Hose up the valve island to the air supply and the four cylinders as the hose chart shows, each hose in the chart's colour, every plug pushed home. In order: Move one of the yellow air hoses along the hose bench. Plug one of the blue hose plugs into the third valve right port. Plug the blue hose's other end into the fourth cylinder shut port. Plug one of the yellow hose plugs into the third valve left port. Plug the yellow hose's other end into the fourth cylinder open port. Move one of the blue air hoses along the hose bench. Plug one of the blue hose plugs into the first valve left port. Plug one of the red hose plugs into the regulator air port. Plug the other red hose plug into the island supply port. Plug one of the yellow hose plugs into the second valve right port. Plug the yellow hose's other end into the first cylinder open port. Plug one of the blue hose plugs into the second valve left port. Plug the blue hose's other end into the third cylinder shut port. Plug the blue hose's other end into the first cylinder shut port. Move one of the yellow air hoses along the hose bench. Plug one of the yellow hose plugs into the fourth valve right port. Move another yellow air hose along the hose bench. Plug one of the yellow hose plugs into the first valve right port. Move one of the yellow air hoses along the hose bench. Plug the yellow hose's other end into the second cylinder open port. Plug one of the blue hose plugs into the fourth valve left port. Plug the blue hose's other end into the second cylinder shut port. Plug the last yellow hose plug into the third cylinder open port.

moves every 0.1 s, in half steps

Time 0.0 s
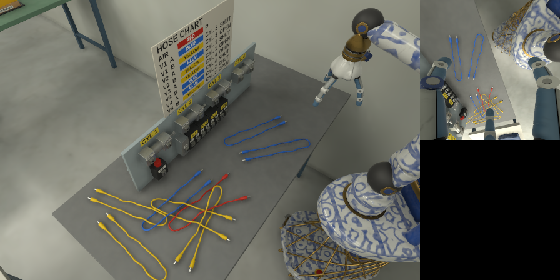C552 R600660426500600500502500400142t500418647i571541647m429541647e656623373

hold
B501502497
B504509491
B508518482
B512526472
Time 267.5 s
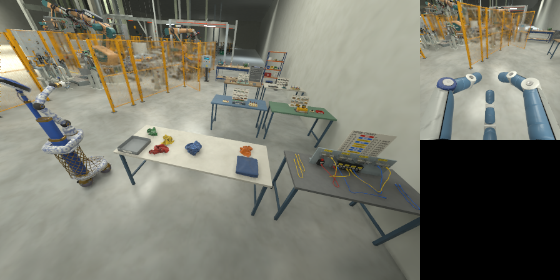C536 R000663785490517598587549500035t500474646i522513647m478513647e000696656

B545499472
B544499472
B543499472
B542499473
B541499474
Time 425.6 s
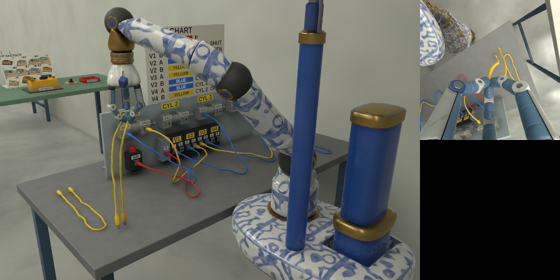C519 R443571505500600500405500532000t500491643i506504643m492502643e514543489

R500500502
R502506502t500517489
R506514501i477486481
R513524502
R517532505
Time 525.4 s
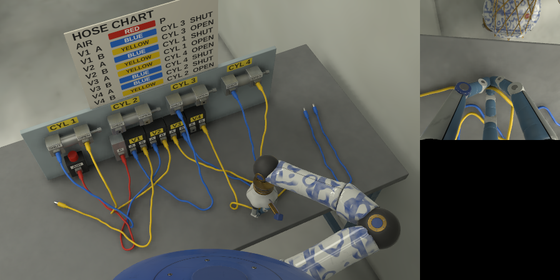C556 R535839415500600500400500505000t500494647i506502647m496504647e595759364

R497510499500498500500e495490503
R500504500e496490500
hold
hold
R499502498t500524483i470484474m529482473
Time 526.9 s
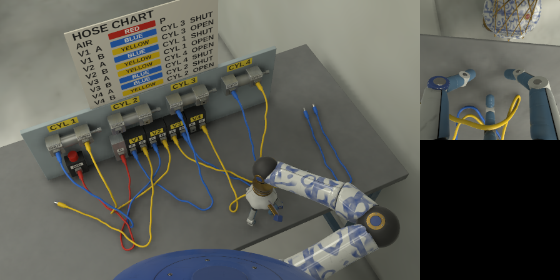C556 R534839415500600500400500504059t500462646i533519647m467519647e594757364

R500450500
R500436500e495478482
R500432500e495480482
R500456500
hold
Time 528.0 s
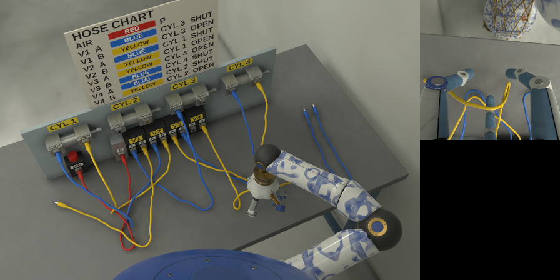C556 R535824415500600500400500504069t500457646i536521647m464521647e593751360

R504508512t500483500i515509500m485509500
R506510515t500485500i514508500m486508500
R509512516t500491500
R509512518
R508512519
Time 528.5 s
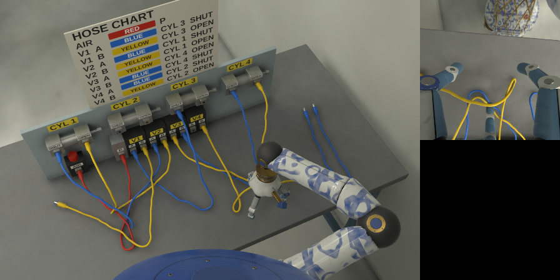C556 R536827420500600500400500504109t500437647i554531647m446531647e593753362

R506512515
R506508511
R504504507
R503502505
R502502504
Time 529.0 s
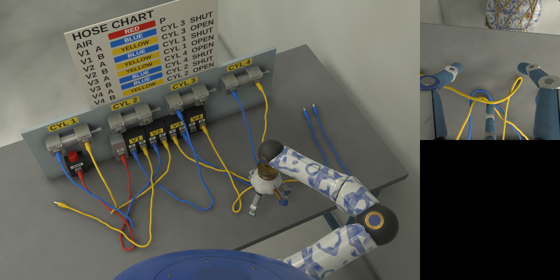C556 R538829422500600500400500504109t500437647i554532647m446532647e593754364

hold
hold
hold
hold
R503488501500504500500
R508472502500510500500
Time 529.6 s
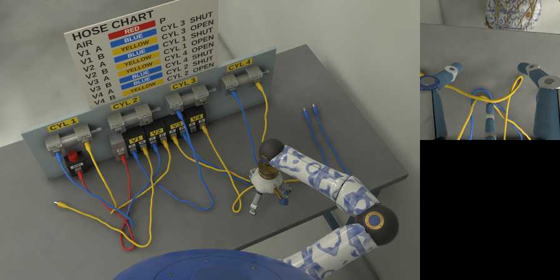C556 R538828423500600500400500506109t500437647i554532647m446532647e593754364

R514454506500518500500e497484486
R520444507500522500500
R518452508500518500500
R510466506500512500500
R506482503
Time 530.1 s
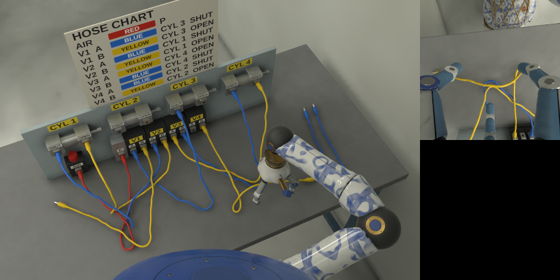C556 R542816424500600500402500521109t500437647i554532647m446532647e591748360

R503494501
hold
hold
R506502503500508500500t500509500i496497500m504498500
R516506509500520500500t500515500i491494500m508495500
R528510519500534500500i490494500m509494500
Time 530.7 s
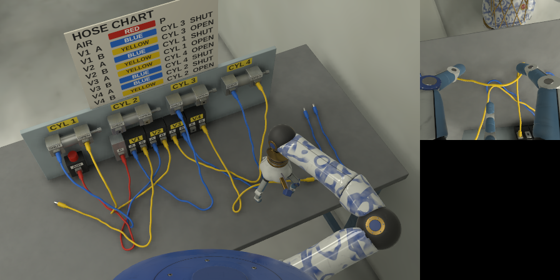C556 R544817425500600500404500528098t500446647i550529647m449530647e591748359

R539514527500548500500t500506500i490494500m509494500e500500500
R553516535500564500500i490494500m510494500e500502504
R563520541500576500500t500502500i490494500m510495500e497498506
R570524546502584499500t500505500i489494500m510494500e493498513
R573526547501588497500t500511500i489494500m511494500e493500517
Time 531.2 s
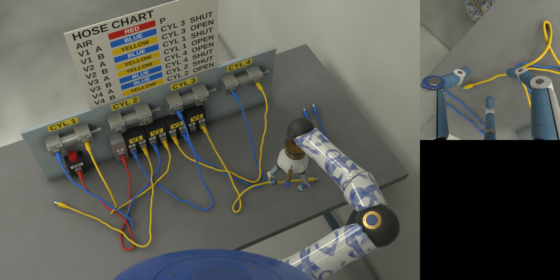C556 R559822435499600500438500579069t500454647i535520647m464521647e590748361

R570526546501586497500t500512500i489494500m511494500e494504523
R567528544502580499500t500512500i494496500m511494500
R557532538502568499500t500512500i495497500m505497500
R545536528501552497500t500506500i496498500m504498500
R528534519501536497500i499499499m502499499
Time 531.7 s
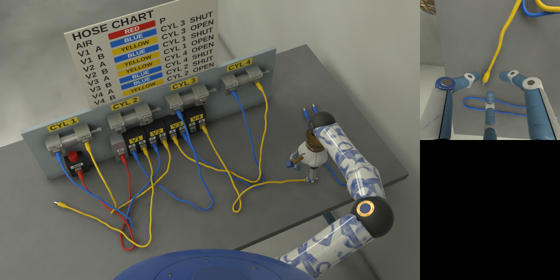C556 R576830446500600499503501600039t500472647i524514647m476514647e589751368

R517528511502520499500t500505498i493496497m508495497
R507522505502510499500t500502500i499500500m501499500
R501516502
Rm497502501
hold
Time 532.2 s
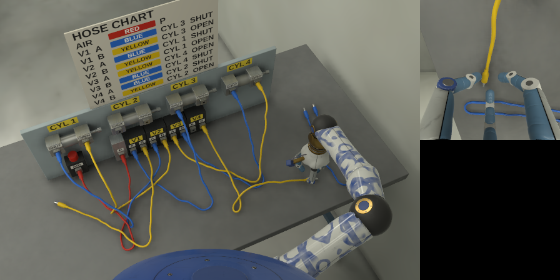C556 R578836447500600500513500599035t500474647i522513647m478512647e590753370

R500500500
hold
R500500500500498500500
R499500498500494500500
R498502496500488500500
R500506496500476500500
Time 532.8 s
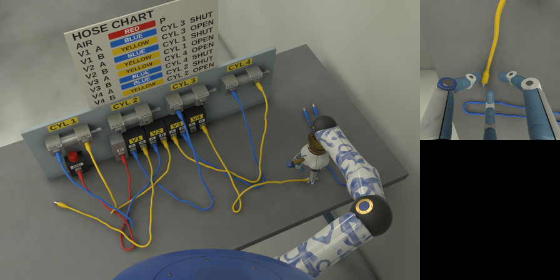C556 R578836447500600500508500600036t500474647i522513647m478513647e590753369

R500510496500468500500
R500512496500468500500
R500514496500470500500
R498518496500480500500
R499520498500490500500
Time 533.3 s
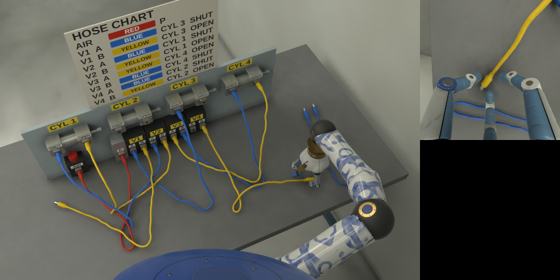C556 R578840446500600500481500598036t500474647i522513647m478513647e592757369

R500516500
R500510500
hold
R500504500
Ri501500500
hold
Rt500503500i498498500m502499500
R500506500t500505500i496497500m504497500
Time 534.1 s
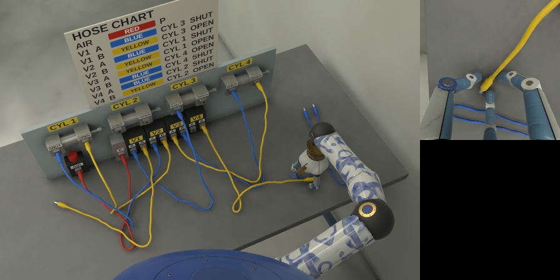C556 R578842446500600500480500598034t500475647i521512646m478513646e592758369

R500508500t500505500
Rt500505500i496498500m504497500
Rt500505500i496498500m504498500
Rt500505500i496498500m504498500
Rt500505500i496498500m504498500
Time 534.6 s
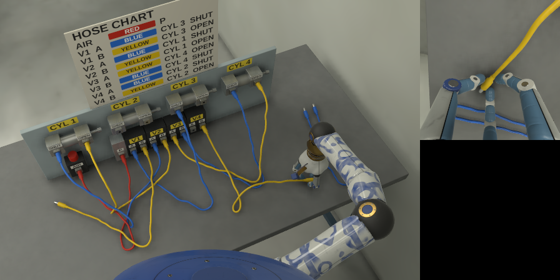C556 R578842446500600500480500598020t500481647i515509646m484509646e592758369

Rt500505500i496498500m504498500
R499510503t500503500i496498500m504497500
R499512503t500499500i496497500m499500500
R499514503t500509495i490494494m510494494
R498516501t500519490i481488486m521488486
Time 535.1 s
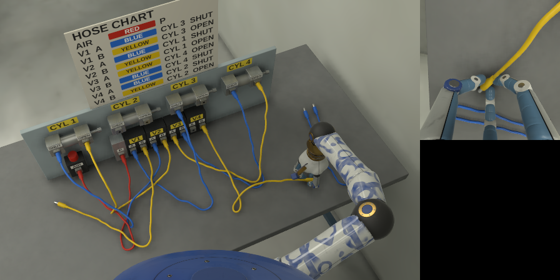C556 R578842446500600499480501598012t500483646i510507645m489508645e592758369

R500516500t500526486i475484480m527484480
R499514503t500524487i477484481
Rm519485484
hold
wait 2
R498512505
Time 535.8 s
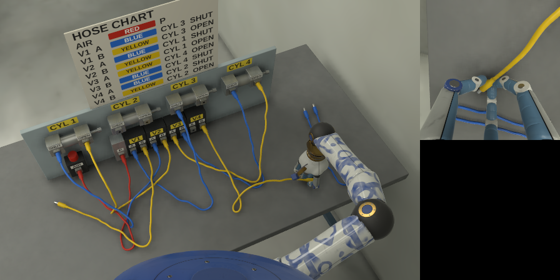C556 R578842445501600499480501598007t500485645i507507644m494507642e592758369

R498504505
R499492503
R499484503
R500476500t500521489i481486485m516486487
R500472500t500516492i486489490m511489492
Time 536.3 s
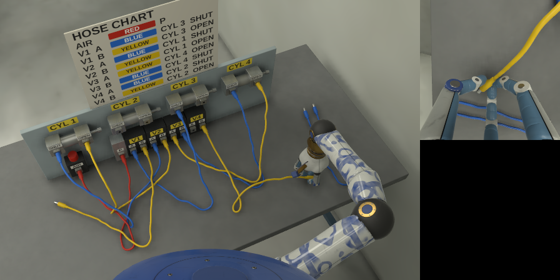C556 R578839446500600500480500598007t500485646i507507644m494507642e592756369

R500470500
R500470500t500517491
R500476500m512489491
R500486500
hold
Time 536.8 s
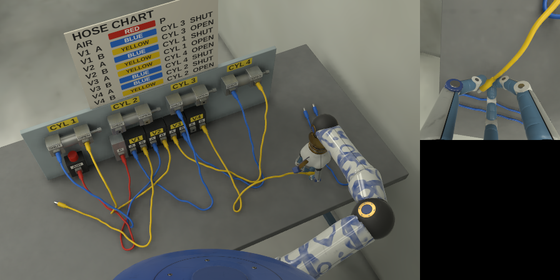C556 R578833446500600500480500598008t500484646i507507644m494507643e591753367

hold
hold
R497492499
R494482501500496500500
R484468504503490501500
R474454507503484501500
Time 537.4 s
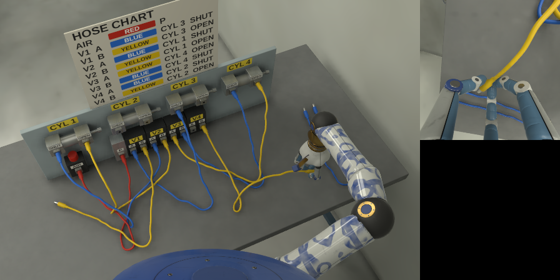C556 R576829446500600501476499597008t500484646i507507644m494507643e590751367

R464436508503476501500e489484501
R452424512503468501500
R444416514505462502500t500519490i485488489m513489490
R438416515505460502500t500521488i482487486m516487487
R430420513505458502500t500523487i480485484m518486485
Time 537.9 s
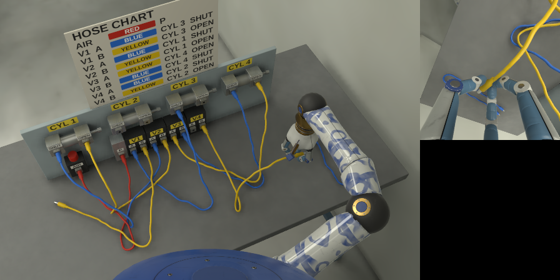C556 R563808450498600505448495585007t500484646i507507644m494507643e585745368

R423426512505458502500t500524486i479484482m519485484
R416436509507458501500
R410446505506458499500
R403458502506458499500t500521488i481486486m516486488e474490528
R396466501506458499500t500519489i484488488m513488490e473494530
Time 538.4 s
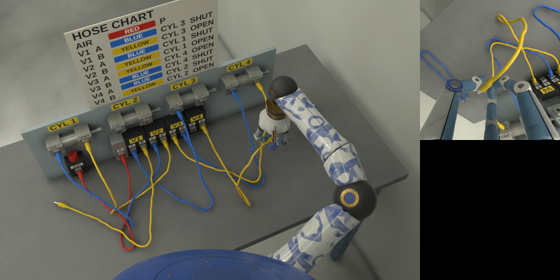C556 R539791452496599510419491558007t500485646i507507644m495507642e578740374

R394470498506458499500t500517491i486489490m510489492e469492530
R393472496508458498500m511489492e466492530
R394476493508458498500
R395482491508458498500
R395490486508460498500
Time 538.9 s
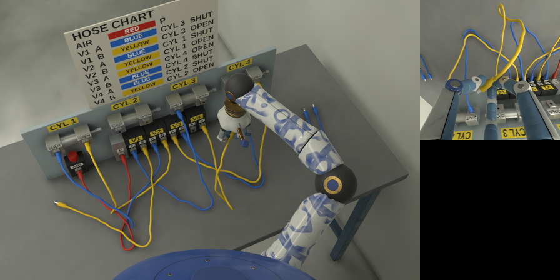C556 R509785451494599515402491520007t500484646i507507644m495508643e567737383

R392496481508458498500m511489491e461498533
R392502476510458497500t500520489i484487488m514487489e459500533
R393506478510458497500t500518490i486489490m511489491e454500534
R397508485509460495500t500519490i485488489m512488490e447502537
R399510498509460495500t500521488i482486486m515486488
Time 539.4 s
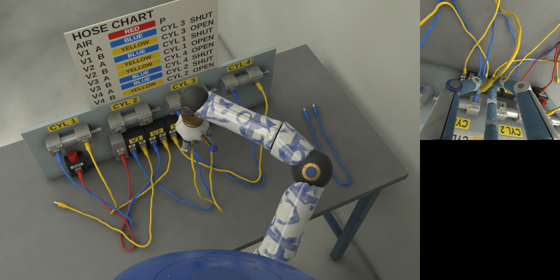C556 R480785446492598521402496481007t500484646i507507644m495508643e554736392

R402514512509460495500t500523487i480485484m517485486
R411518525509462495500t500524485i479484482m518484484
R425522538509466495500i479485483
R440526544508474498500
R455528543506482499500
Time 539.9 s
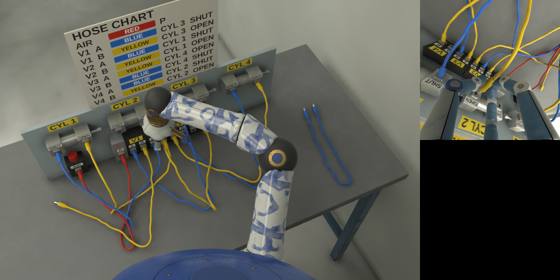C556 R457791454489596524414503450007t500485646i507507644m495507642e536741403

R470526537504488500500
R481524528504494500500
R491520521
R496514514t500522488i482486486m515486488
R499508507t500518491i487489491m510489493
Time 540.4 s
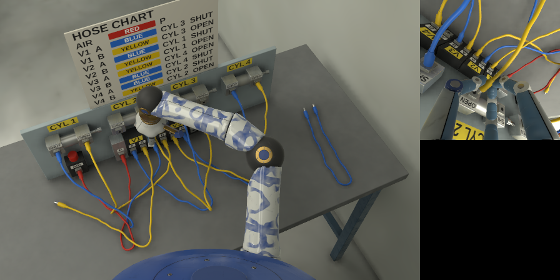C556 R452797461489596526417505445007t500485646i507507644m495507642e530746407

R500502504m510489492
R501500502t500518490
hold
hold
R500498509494500497500
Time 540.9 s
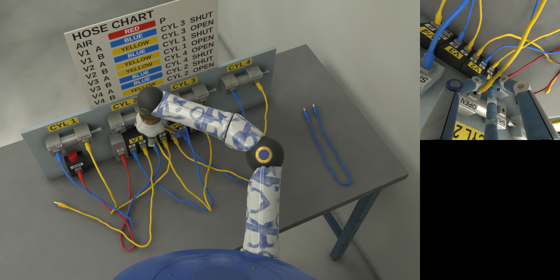C556 R452797461489596526417505445007t500484646i507507644m495508643e530746407

R500500516488500495500
R494504514
R494504510497500499500
R495502507
R493504508
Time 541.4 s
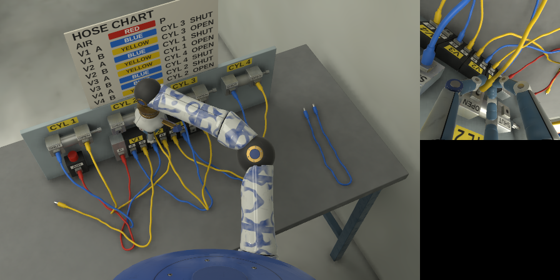C556 R451798464491598520417504444007t500484646i507507644m495508643e525749409

R495502507
R498500505
R497498504
R497498504
R499496503503500501500m509488492
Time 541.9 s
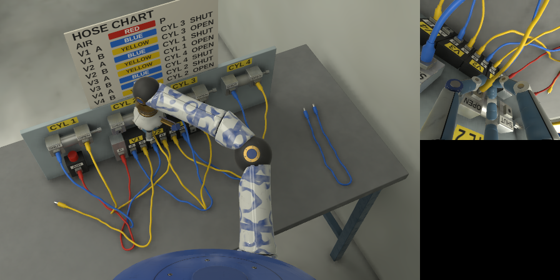C556 R450798466491597520417504445007t500484646i507507644m495508643e523749410

R499496503t500520489i485488489m511487491
R497494504503500501500t500522487i483486486m513486488
R496494505503500501500t500524486i480485484m516484486
Rt500525485i479484483m517484485
hold
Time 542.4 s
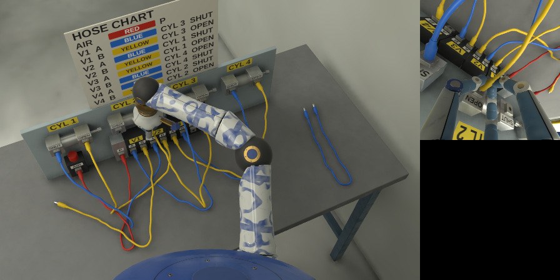C556 R450797466491597522417505445007t500485646i507507644m495507643e523749409

R499498503501500502500t500525484
hold
hold
R498496505502498499500
R496496509502496499500
